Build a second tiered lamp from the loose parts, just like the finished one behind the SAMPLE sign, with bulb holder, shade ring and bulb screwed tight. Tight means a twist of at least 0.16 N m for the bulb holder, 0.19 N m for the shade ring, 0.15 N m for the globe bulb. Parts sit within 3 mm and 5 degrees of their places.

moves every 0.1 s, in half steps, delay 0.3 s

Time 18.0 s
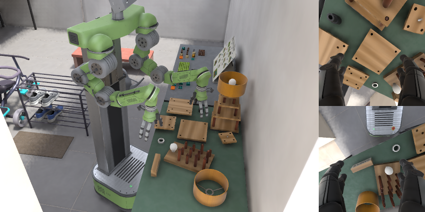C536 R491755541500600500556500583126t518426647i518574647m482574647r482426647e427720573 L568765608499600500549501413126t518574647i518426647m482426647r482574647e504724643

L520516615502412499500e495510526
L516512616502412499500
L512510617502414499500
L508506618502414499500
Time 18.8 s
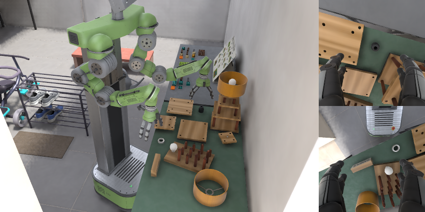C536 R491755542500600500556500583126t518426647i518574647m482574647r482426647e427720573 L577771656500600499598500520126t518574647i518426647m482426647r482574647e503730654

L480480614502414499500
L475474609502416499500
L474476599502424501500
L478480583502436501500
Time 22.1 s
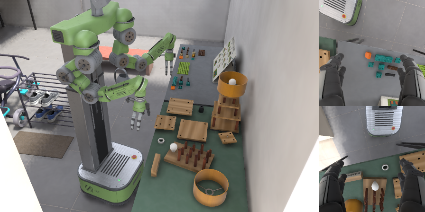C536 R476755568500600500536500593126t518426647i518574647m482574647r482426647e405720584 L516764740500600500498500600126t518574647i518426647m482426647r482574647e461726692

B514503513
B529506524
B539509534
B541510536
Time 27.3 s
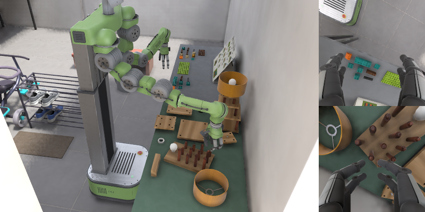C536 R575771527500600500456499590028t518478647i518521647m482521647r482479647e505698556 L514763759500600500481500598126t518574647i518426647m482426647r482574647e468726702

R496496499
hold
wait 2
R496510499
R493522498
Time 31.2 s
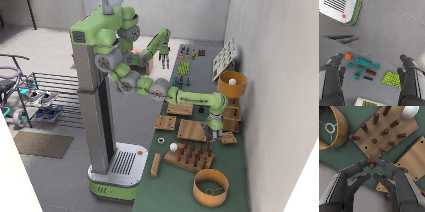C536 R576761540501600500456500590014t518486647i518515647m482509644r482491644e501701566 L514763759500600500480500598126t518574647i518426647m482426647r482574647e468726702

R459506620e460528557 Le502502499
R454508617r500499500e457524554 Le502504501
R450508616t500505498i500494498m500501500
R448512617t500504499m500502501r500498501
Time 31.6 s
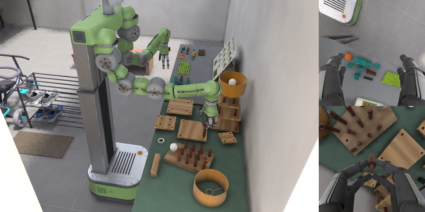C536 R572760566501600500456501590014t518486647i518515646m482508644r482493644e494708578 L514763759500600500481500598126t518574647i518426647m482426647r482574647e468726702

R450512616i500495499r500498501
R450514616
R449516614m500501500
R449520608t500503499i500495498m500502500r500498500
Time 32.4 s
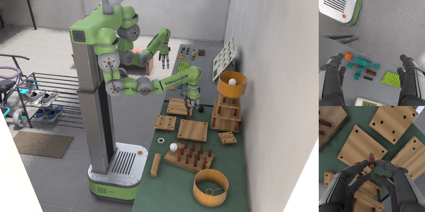C536 R551767615500600500456501590014t518486647i518516647m482511645r482489645e477719597 L514763759500600500480500598126t518574647i518426647m482426647r482574647e468727702

R498518501t500503499i500495498
Rt500504499m500499500r500501500
Ri500494498r500502499
Rm500498499
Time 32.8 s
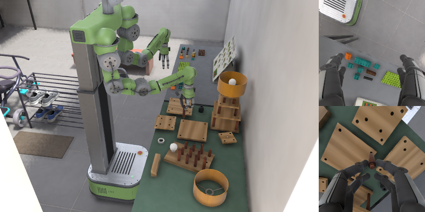C536 R549773621500600500456500590015t518485647i518516647m482512646r482488646e476722598 L514763759500600500481500598126t518574647i518426647m482426647r482574647e468727702

Rm500499500r500501500
Rt500503499i500496499m500501500r500499501
hold
R499498496t500502499i500497499r500498500
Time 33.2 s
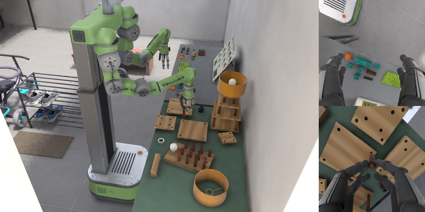C536 R549773621500600500456500590014t518486647i518516647m482511646r482489646e476722598 L514763759500600500481500598126t518574647i518426647m482426647r482574647e468727702

Rm500501500
hold
Rt500503499i500496499
Rt500505498i500493497m500497499r500503499
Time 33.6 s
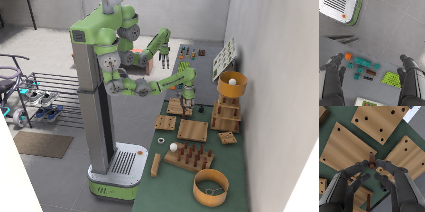C536 R549773620500600500456500590015t518485647i518516647m482513646r482487646e476722598 L514763759500600500481500598126t518574647i518426647m482426647r482574647e468727702

R498504499t500506498i500492497m500496499r500505499
R497512497
R497518497
R497518497t500505499i500493498r500500499
R496518499t500504499i500495498m500501500r500498500
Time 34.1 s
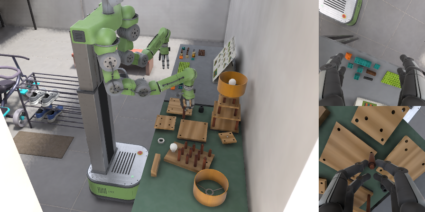C536 R549774620500600500456500590014t518486647i518515647m482509645r482491645e476723598 L514763759500600500481500598126t518574647i518426647m482426647r482574647e468727702

R498516499t500503499i500496499m500503501r500497501
R498516499r500497502
R498514499t500502499i500497499m500503501r500497501
R498508499
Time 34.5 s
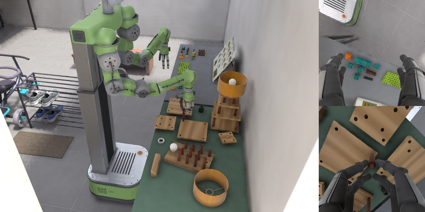C536 R549778620500600500456500590014t518486647i518515647m482510645r482490645e475725598 L514763759500600500481500598126t518574647i518426647m482426647r482574647e468727702

Rt500498500i500501501m500502501r500498501
R498500499
hold
hold
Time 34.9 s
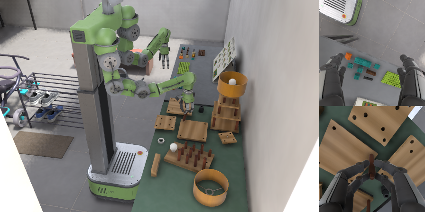C536 R549780620500600500456500590011t518486646i518514647m482513646r482487647e475726598 L514763759500600500481500598126t518574647i518426647m482426647r482574647e468727702

R498490499
R498482499
R498478499
R498478499
R498486499
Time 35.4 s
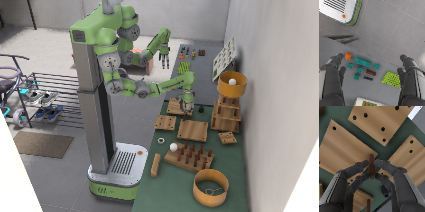C536 R549779620500600500456500590012t518486646i518514647m482513647r482486647e475725598 L514763759500600500481500598126t518574647i518426647m482426647r482574647e468727702

hold
hold
Rt500502500i500497500m500497500r500503500
Ri500496499m500497499r500504499
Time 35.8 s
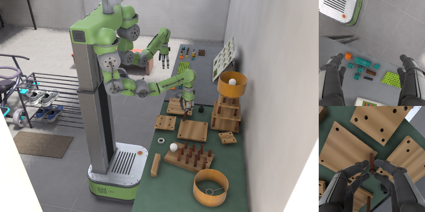C536 R549776620500600500456500590011t518487646i518513647m482513647r482487647e475724598 L514763759500600500481500598126t518574647i518426647m482426647r482574647e468727702

Rt500506498i500490496m500491496r500510496
Rt500501500i500499500m500499500r500501500
Rt500503499i500495498m500495499r500505498
Rt500499501i500503502m500502502r500497502
Rt500502499i500497499m500498499r500503499
R495498495t500506498i500492497m500492497r500509497
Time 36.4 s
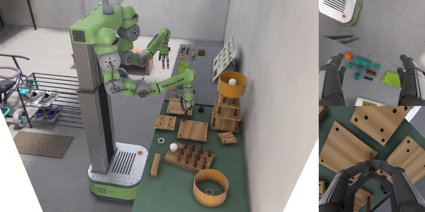C536 R549776620500600500456500590002t518490646i518508645m482508645r482492645e475724598 L514763759500600500481500598126t518574647i518426647m482426647r482574647e468727702

R490498493t500500501i500502501m500502501r500498501
R483498490
R481500491t500498501
R481498491
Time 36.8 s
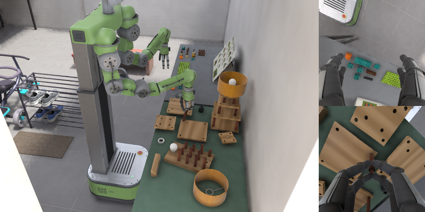C536 R548776620500600500456500590000t518492645i518505645m482507645r482494645e474724598 L514763759500600500481500598126t518574647i518426647m482426647r482574647e468727702

R481498491
R483500490i500501500
R487500491
R490500494
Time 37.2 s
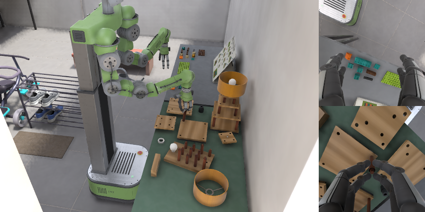C536 R545776618500600500456500590003t518490646i518509646m482510647r482491647e471726596 L514763759500600500481500598126t518574647i518426647m482426647r482574647e468727702

hold
hold
hold
R498496499t500494500i500506500m500506500r500494500
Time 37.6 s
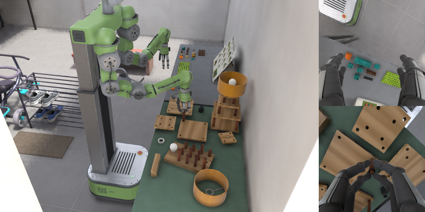C536 R543776617500600500456500590004t518490646i518510646m482510647r482490647e469726596 L514763759500600500481500598126t518574647i518426647m482426647r482574647e468727702

R498494499t500489500i500511500m500512500r500488500
R499484498t500489500i500511500
R499472498
R498462492
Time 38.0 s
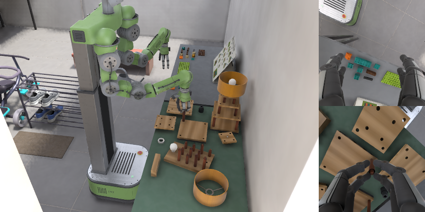C536 R542776617500600500456500590014t518485646i518515646m482514647r482486647e469726596 L514763759500600500481500598126t518574647i518426647m482426647r482574647e468727702

R495458483
R493466452500496500500m500501500r500499500
R491478417500492500500
R488492383498490501500
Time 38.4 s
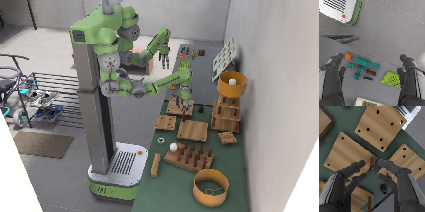C536 R542769615500600500456500590028t518478646i518522646m482521647r482479647e469723595 L514763759500600500481500598126t518574647i518426647m482426647r482574647e468727702

R487502365498488501500
R484508355500488500500
R483508353500486500500
R484508355498486501500
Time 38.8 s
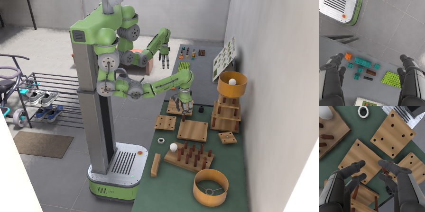C536 R540766594500600500450500587028t518478646i518522646m482522647r482478647e465722588 L514763759500600500481500598126t518574647i518426647m482426647r482574647e468727702

R484508355498488501500
R486508354498488501500
R486508356498488501500
R486508371498488501500
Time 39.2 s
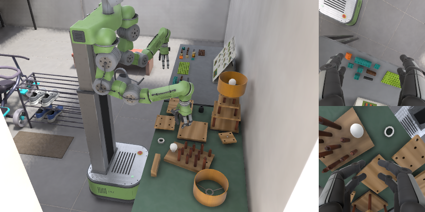C536 R537768564500600501442499582028t518478646i518522646m482522647r482478647e463721579 L514763759500600500480500598126t518574647i518426647m482426647r482574647e468727702

R487506389498490499500
R490504422498494499500
R495500452498496499500
R496500478
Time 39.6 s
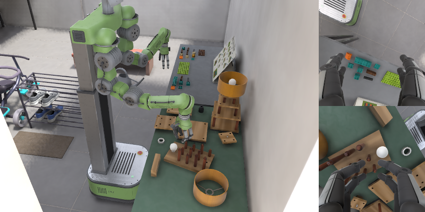C536 R535770536500600501435499576028t518478646i518522646m482522647r482478647e466720570 L514763759500600500481500598126t518574647i518426647m482426647r482574647e468727702

hold
R498500501498500501500
hold
hold
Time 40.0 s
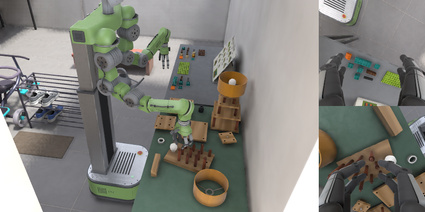C536 R534770531500600501434500575028t518478646i518522646m482522647r482478647e467719568 L514763759500600500481500598126t518574647i518426647m482426647r482574647e468727702

R499510498
R498522501
R498536501
R498542501
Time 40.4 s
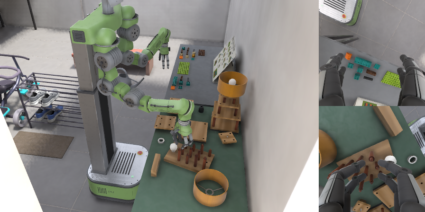C536 R534772531500600500434500575028t518478646i518522646m482522647r482478647e467720568 L514763759500600500481500598126t518574647i518426647m482426647r482574647e468727702

R498536501
R498524501
hold
hold
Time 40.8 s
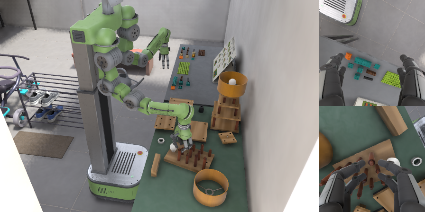C536 R534779532499600500434500575028t518478646i518522646m482522647r482478647e467723568 L514763759500600500481500598126t518574647i518426647m482426647r482574647e468727702

hold
hold
R499502498t500502500i500497500m500497500r500503500
Rt500505500i500495500m500495500r500505500
Rm500495500r500505500
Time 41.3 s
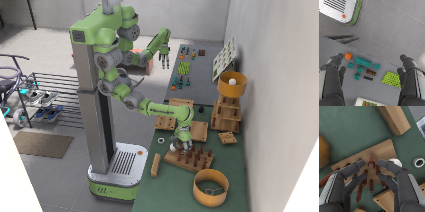C536 R534780532500600500434500575028t518478646i518522646m482522647r482478647e467724568 L514763759500600500481500598126t518574647i518426647m482426647r482574647e468727702

R498500501t500505500i500495500m500495500r500505500
Rt500505500i500495500m500495500r500505500
Rt500503499i500495498m500494498r500506498
Rt500507497i500488495m500489495r500512495
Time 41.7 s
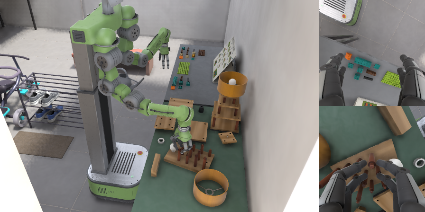C536 R534781531500600500434500575019t518482646i518518646m482518647r482482647e467724568 L514763759500600500481500598126t518574647i518426647m482426647r482574647e468727702

Rt500511495i500483493m500485493r500516493
hold
R498496499t500512495i500483493m500491496r500509496
R498488499
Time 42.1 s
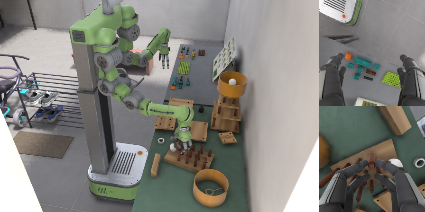C536 R534781532500600500434500575014t518485646i518514646m482508644r482492644e467724568 L514763759500600500481500598126t518574647i518426647m482426647r482574647e468727702

R498480501
R498472501i500484494m500491497
R498468501
R498464501
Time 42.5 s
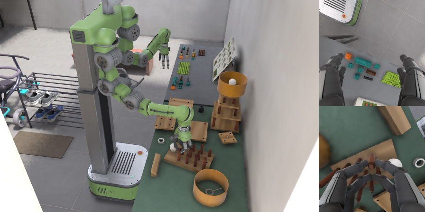C536 R534779531500600500434500575013t518485646i518514646m482506643r482495643e467723568 L514763759500600500481500598126t518574647i518426647m482426647r482574647e468727702

R501464502500498500500t500511496i500485494m500492497r500507497
R507458509500488500500t500510496m500493497
R516452520500476500500i500486494m500494497r500506497
R535452542500464500500t500509497i500488495m500495498r500505498
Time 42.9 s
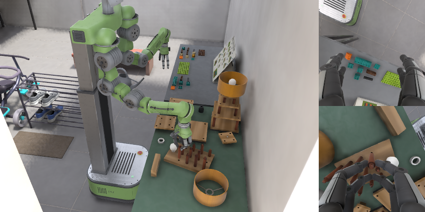C536 R534773532500600500434500575013t518485646i518514646m482506643r482494643e467720568 L514763759500600500481500598126t518574647i518426647m482426647r482574647e468727702

R555456563500454500500i500488496m500496498r500504498
R567468583501448502500t500508497i500489496
R570482593500444500500m500497499r500504499
R566496600502444499500t500507497i500490496m500498499r500503499
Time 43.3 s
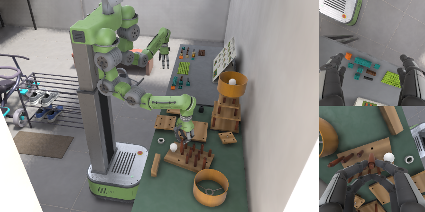C536 R540764538500600500421500561013t518485646i518514646m482506643r482494643e472714570 L513763759500600500480500598126t518574647i518426647m482426647r482574647e468727702

R561504605502444499500m500499499r500502499
R553510608501444498500t500506498i500491497
R549514609501442498500i500492497m500499500
R547514609501442498500t500507497i500491496m500498499
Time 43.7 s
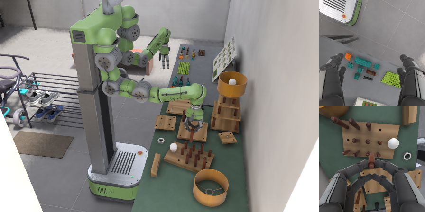C536 R554761557499600500403499525013t518485646i518514646m482507644r482493644e482710576 L514763759500600500481500598126t518574647i518426647m482426647r482574647e468727702

R547512609501444498500
R544512612501444498500i500491497
R542510613501444498500t500508497i500489496m500497499r500503499
R539510609501446498500t500509497i500488496m500495498r500505498
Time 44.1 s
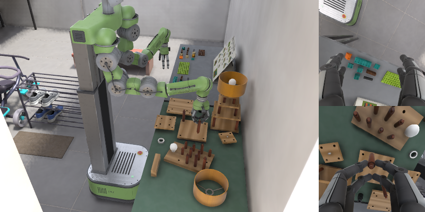C536 R565763580499600499401499484013t518485646i518514646m482507644r482494644e490708585 L514763759500600500481500598126t518574647i518426647m482426647r482574647e468727702

R537512600501450498500i500487495
R527520580501460498500
R518526557503474497500t500508497i500488496m500496499
R508530529503488497500t500507497i500489496m500497499r500503499
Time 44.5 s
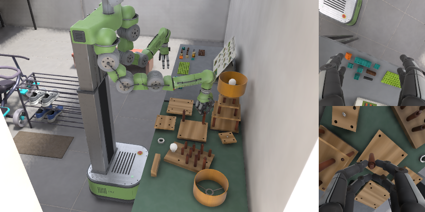C536 R574766603499600499415499448013t518486646i518515646m482507643r482494643e499703595 L514763759500600500481500598126t518574647i518426647m482426647r482574647e468727702

R502528508501496498500t500506497i500490496m500498499r500502499
R499518496t500506498i500491497r500501500
Rm500499500
Ri500490497m500498499r500502499
